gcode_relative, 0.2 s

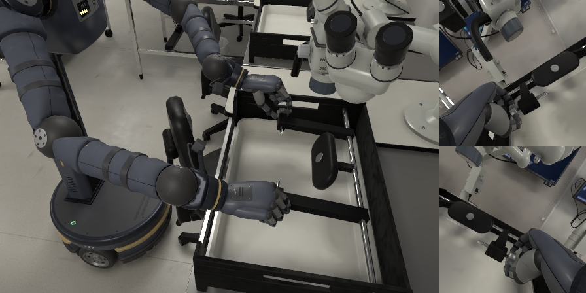R 714 -482 124, 49 21 -84, 86 1 51, 15, tips 15 25 124, 15 68 125, 7 43 69, -10 40 61, -21 39 55. L 713 -136 123, 55 -11 -83, -83 -1 -55, 14, tips 15 -27 124, 15 -69 125, 7 -43 70, -9 -40 62, -20 -39 56. Camera 676 -926 698, -13 73 -67, 99 17 0

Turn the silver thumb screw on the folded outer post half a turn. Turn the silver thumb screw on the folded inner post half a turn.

T1 G91 G1 X-1.0 Y0.2 Z-0.6 A0.1 B-10.0 C-0.2 S0.8
T1 M100 (middle) 0.0 0.0 -1.4
T1 M100 (ring) 0.1 -0.1 -1.3
T1 M100 (little) -0.2 0.1 -1.2
T2 G91 G1 X1.6 Y0.8 Z-0.4 A-3.8 B9.9 C-2.0 S0.3
T2 M100 (middle) 0.0 0.0 -1.8
T2 M100 (ring) -0.9 0.1 -1.8
T2 M100 (little) -0.5 -0.1 -1.6
